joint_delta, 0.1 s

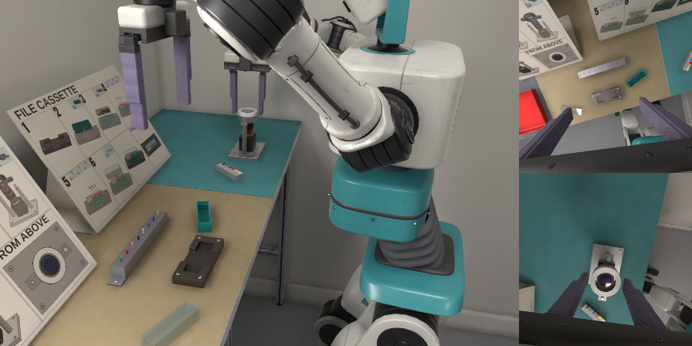R joints 98 53 -83 99 -83 102 -52, 463 -275 997, 0 0 -100, -99 -16 0, 67. L joints -29 135 56 96 131 -101 42, 399 267 1169, 0 0 -100, 0 -100 0, 128. Torso joints 339. Base. Camera 0 879 1404, 31 -84 -44, -94 -35 2

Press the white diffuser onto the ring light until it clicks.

R499500499501499499500505 B500500500
